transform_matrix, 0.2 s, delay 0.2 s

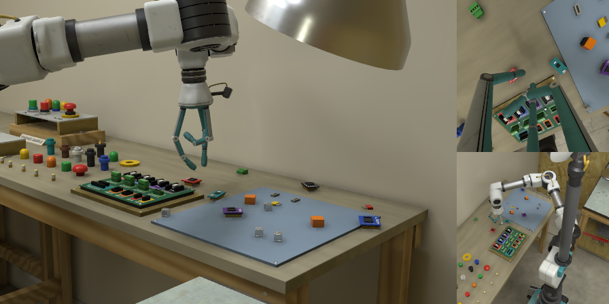R 579 -221 62, 6 -6 -100, -87 -49 -2, 46, tips 0 -26 201, -38 -22 123, -15 9 200. Base. Camera -448 -1244 418, 72 66 -22, 67 -74 2
matrix: 0.489 -0.870 0.058 0.579 -0.868 -0.492 -0.063 -0.221 0.083 -0.020 -0.996 0.062; gripper: 0.046; thumb: 0.000 -0.026 0.201; index: -0.038 -0.022 0.123; middle: -0.015 0.009 0.200
base: 0.000 0.000 0.000

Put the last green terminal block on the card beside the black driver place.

matrix: -0.246 -0.955 0.165 0.674 -0.969 0.244 -0.029 -0.203 -0.013 -0.167 -0.986 0.048; thumb: 0.000 -0.026 0.202
